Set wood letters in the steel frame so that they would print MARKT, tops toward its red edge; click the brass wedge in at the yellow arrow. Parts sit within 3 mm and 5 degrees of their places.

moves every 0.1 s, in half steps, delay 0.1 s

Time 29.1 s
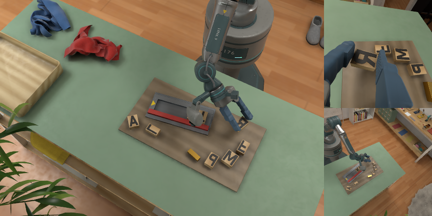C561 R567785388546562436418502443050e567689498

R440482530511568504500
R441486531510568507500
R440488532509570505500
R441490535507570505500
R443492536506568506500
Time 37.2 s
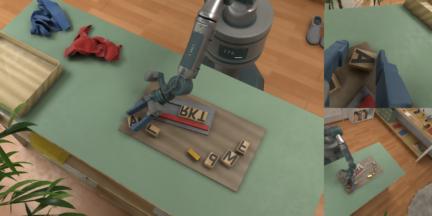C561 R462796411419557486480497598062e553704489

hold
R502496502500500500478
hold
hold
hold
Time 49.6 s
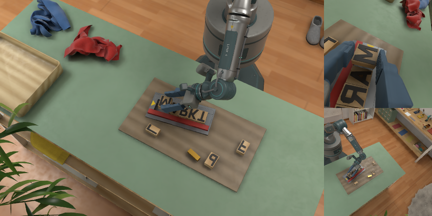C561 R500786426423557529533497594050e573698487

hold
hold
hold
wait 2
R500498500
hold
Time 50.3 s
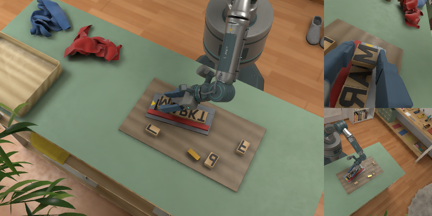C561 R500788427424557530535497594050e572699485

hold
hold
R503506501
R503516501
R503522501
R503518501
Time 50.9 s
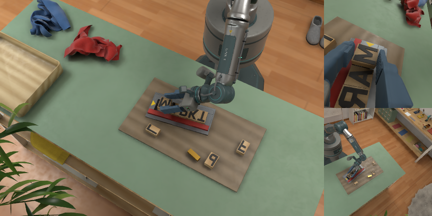C561 R500790427424557530535497594050e572700484

R503514501497500499500
R503512501
R503508501
R504504501
R504500501
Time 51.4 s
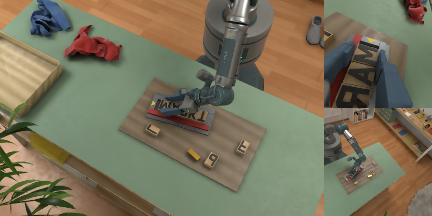C561 R500794427424558530535498594050e571702483

hold
hold
R501500502500500500512
hold
hold
hold
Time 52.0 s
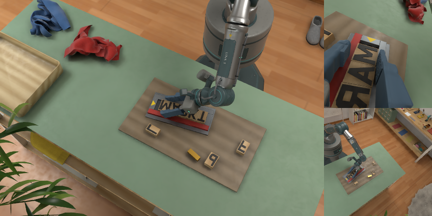C561 R501794427424557530535498594058e572702483

hold
hold
R501480502
R502462499500498500500
R508450482500488500500
R517450458500472500500
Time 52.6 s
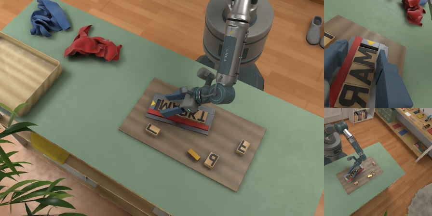C561 R501790426423557529533497594063e572701484

R523460428500456500500
R528470406500444500500
R530484396500438500500
R533490392498436500500
R533498392498436500500
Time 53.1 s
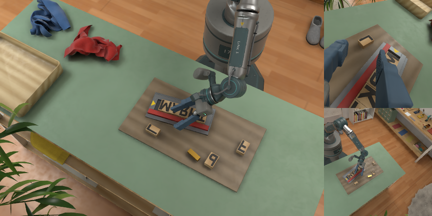C561 R507782404419558493489497599063e577695488

R533504394498438500500
R532510401498442499500
R530514408497446501500
R527518426499456502500
R521520444500466500500
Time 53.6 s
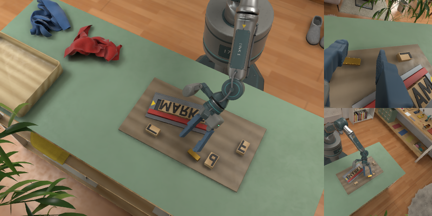C561 R516785378432557454442497581063e577696487

R512522466498478499500
R505520483498488499500
R503512494
hold
hold
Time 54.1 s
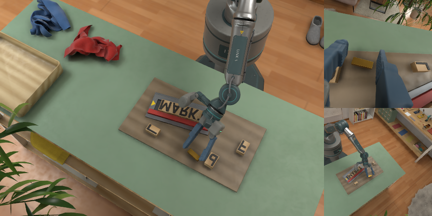C561 R518790371440558445431497572063e576699484

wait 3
R499498504
hold
hold
R501496501
hold
R501498501500500500494
R501508499
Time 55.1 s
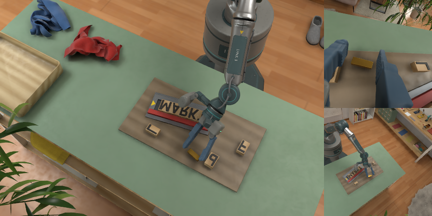C561 R518790371440558445431497572063e575699484

R501520499
R501524499
R501520501
R501514501
R501510501
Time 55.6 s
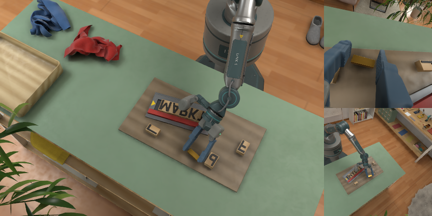C561 R518794370440558445431497572057e575702482

hold
hold
hold
R501498501499500501483
hold
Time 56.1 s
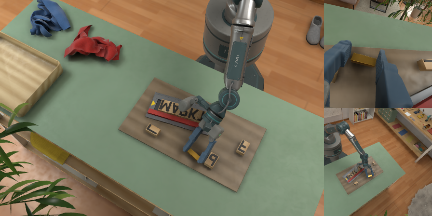C561 R518796370440558445431497572057e575703482

hold
hold
hold
hold
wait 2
R500476503
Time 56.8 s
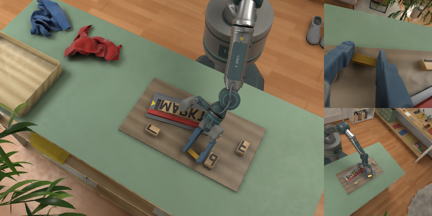C561 R518796370439557445431497572051e575703481

R499456507500502500500
R489440528500512500500
R477440553501524501500
R464448581501540501500
R453460601503552503500
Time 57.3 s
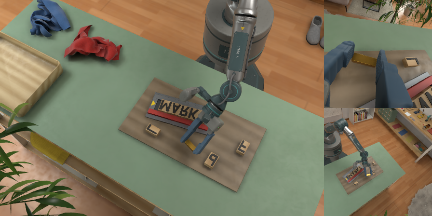C561 R515785377433557452440496580051e576697486

R447474614506560502500
R446484619506562501500
R448490619505564502500
R447496620506564502500
R451504612506562501500
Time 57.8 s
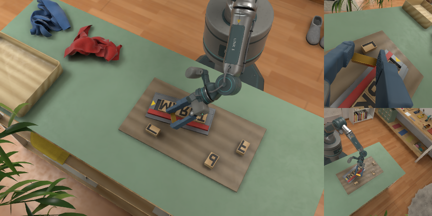C561 R501780406418557495489492599051e576694490

R454510602504556500500
R463518584504546500500
R471520565504538500500
R481524542502526502500
R492520525500514502500
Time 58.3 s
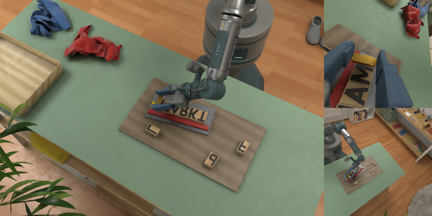C561 R491784428424557532531489594051e568699487

R499510513
R502500506
hold
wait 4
R502496499
hold
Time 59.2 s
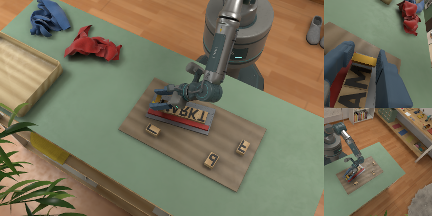C561 R490787430425557534534489593051e567701485

R502496501
hold
R502498501
R502510501
R502522501
R500522500
R499514498498500501500
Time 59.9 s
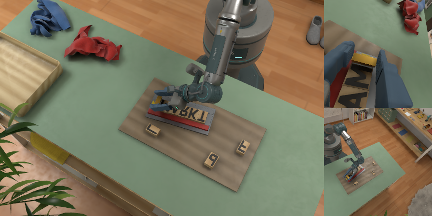C561 R490790430425556534534489593051e566702484

R501508502490500503500
R503510503487500504500
R503510503489500504500
R503506503492500503500
hold
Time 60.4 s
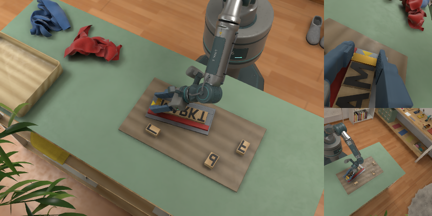C561 R490794430424557531534496594051e566702484

R503500501
hold
hold
R503506501
R501512502
R501514502
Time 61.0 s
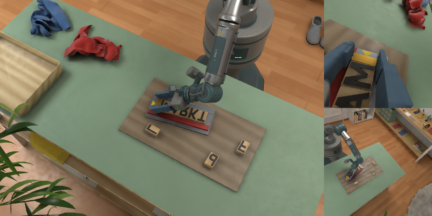C561 R490794430423557530535498594051e566702484

R501516502
R502516499
R503514501
R503508501
R503504501
R503502501
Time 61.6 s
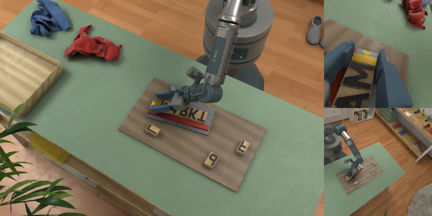C561 R490794430423556530535498594051e566703484

hold
hold
R503498501
R503494501500500500500
R503492501
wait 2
R503492501500500500511
hold
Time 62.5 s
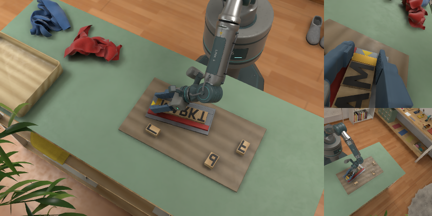C561 R490794430423556530535498594051e567702485

R503494501
hold
hold
hold
hold
R502482506
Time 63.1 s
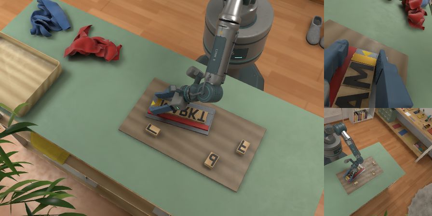C561 R490794430423556530535498594062e567702485

R505464509
R517444505
R530434495
R548430487
R563430481
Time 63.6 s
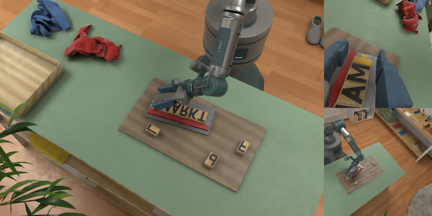C561 R494782430423557529534498594062e569697489

R570434481
R566442483
R555450487500502500500
R541458489
R526466495
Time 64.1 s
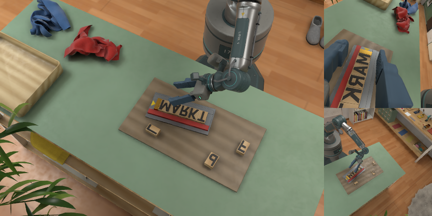C561 R510767426423556530535498594062e578692491

R515472499
hold
R501492502
hold
R501498502
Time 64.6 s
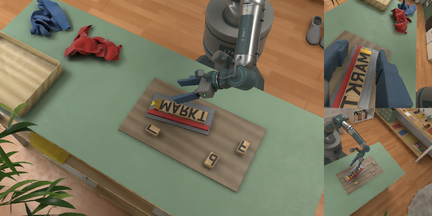C561 R513763425423557530535498594062e580691492

hold
hold
hold
hold
hold
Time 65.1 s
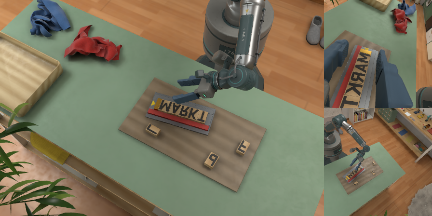C561 R513763425423556530535498594062e580691492

done
